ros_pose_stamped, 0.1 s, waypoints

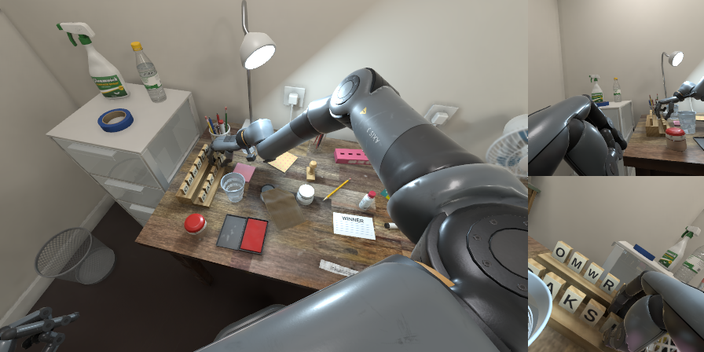R 672 -66 47, 10 33 -94, 53 78 33, 20, tips 17 28 124, 25 65 125, 6 64 125, -13 41 66. L 296 317 135, 42 -64 -64, -84 -1 -55, 0, tips 24 -44 81, 23 -47 124, 6 -44 75, -13 -40 67. Base. Head -22 52. Camera 120 -28 638, 57 -23 -79, -38 -93 0
right_pose: {position: {x: 0.6722, y: -0.0660, z: 0.0475}, orientation: {x: 0.280, y: 0.944, z: 0.177, w: 0.002}}
right_gripper: {position: 0.0198}
right_thumb: {thumb_x: 0.0168, thumb_y: 0.0283, thumb_z: 0.1240}
right_index: {index_x: 0.0251, index_y: 0.0648, index_z: 0.1247}
right_middle: {middle_x: 0.0056, middle_y: 0.0644, middle_z: 0.1245}
right_ring: {ring_x: -0.0131, ring_y: 0.0406, ring_z: 0.0665}
left_pose: {position: {x: 0.2955, y: 0.3170, z: 0.1348}, orientation: {x: 0.572, y: -0.704, z: 0.420, w: 0.040}}
left_gripper: {position: 0.0000}
left_thumb: {thumb_x: 0.0236, thumb_y: -0.0436, thumb_z: 0.0807}
left_index: {index_x: 0.0235, index_y: -0.0473, index_z: 0.1239}
left_middle: {middle_x: 0.0056, middle_y: -0.0438, middle_z: 0.0753}
left_ring: {ring_x: -0.0131, ring_y: -0.0404, ring_z: 0.0666}
base: {forward: 0.0000, left: 0.0000, turn_left: 0.000}
head: {pan: -0.385, tilt: 0.906}

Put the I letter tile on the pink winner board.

right_pose: {position: {x: 0.6724, y: -0.0661, z: 0.0481}, orientation: {x: 0.276, y: 0.945, z: 0.177, w: 0.002}}
right_gripper: {position: 0.0121}
right_thumb: {thumb_x: 0.0168, thumb_y: 0.0353, thumb_z: 0.1240}
right_index: {index_x: 0.0251, index_y: 0.0598, index_z: 0.1247}
right_middle: {middle_x: 0.0056, middle_y: 0.0594, middle_z: 0.1245}
right_ring: {ring_x: -0.0135, ring_y: 0.0405, ring_z: 0.0657}
left_pose: {position: {x: 0.2954, y: 0.3170, z: 0.1349}, orientation: {x: 0.566, y: -0.708, z: 0.420, w: 0.043}}
left_thumb: {thumb_x: 0.0238, thumb_y: -0.0438, thumb_z: 0.0800}
left_index: {index_x: 0.0232, index_y: -0.0473, index_z: 0.1237}
left_middle: {middle_x: 0.0056, middle_y: -0.0442, middle_z: 0.0755}
left_ring: {ring_x: -0.0131, ring_y: -0.0404, ring_z: 0.0665}
base: {forward: 0.0005, left: 0.0000, turn_left: 0.000}
head: {pan: -0.380, tilt: 0.907}
